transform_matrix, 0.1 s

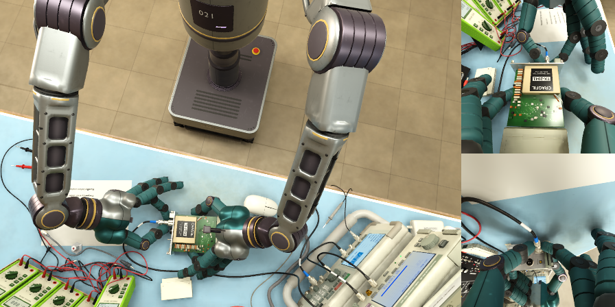R 882 10 934, -7 64 -77, -100 -8 3, 11, tips 0 -22 231, 37 136 226, 0 18 234, -37 124 232. L 889 125 939, 18 -69 -70, -98 -19 -6, 98, tips 0 64 232, 37 -124 232, 0 -63 234, -37 -130 230. Camera 851 213 1970, -23 -4 -97, -23 97 1
right matrix: 0.040 -0.996 -0.074 0.882 -0.767 -0.078 0.636 0.010 -0.640 0.031 -0.768 0.934; gripper: 0.011; thumb: 0.000 -0.022 0.231; index: 0.037 0.136 0.226; middle: 0.000 0.018 0.234; ring: -0.037 0.124 0.232
left matrix: 0.090 -0.980 0.178 0.889 -0.701 -0.190 -0.688 0.125 0.708 -0.063 -0.704 0.939; gripper: 0.098; thumb: 0.000 0.064 0.232; index: 0.037 -0.124 0.232; middle: 0.000 -0.063 0.234; ring: -0.037 -0.130 0.230

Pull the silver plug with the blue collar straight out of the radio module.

right matrix: 0.049 -0.997 -0.058 0.885 -0.766 -0.075 0.638 -0.002 -0.640 0.013 -0.768 0.932; gripper: 0.000; thumb: 0.000 0.008 0.215; index: 0.037 0.126 0.232; middle: 0.000 -0.030 0.206; ring: -0.037 0.125 0.232
left matrix: 0.095 -0.979 0.180 0.889 -0.700 -0.195 -0.687 0.128 0.707 -0.061 -0.704 0.940; gripper: 0.084; thumb: 0.000 0.023 0.223; index: 0.037 -0.125 0.232; middle: 0.000 -0.005 0.218; ring: -0.037 -0.125 0.232
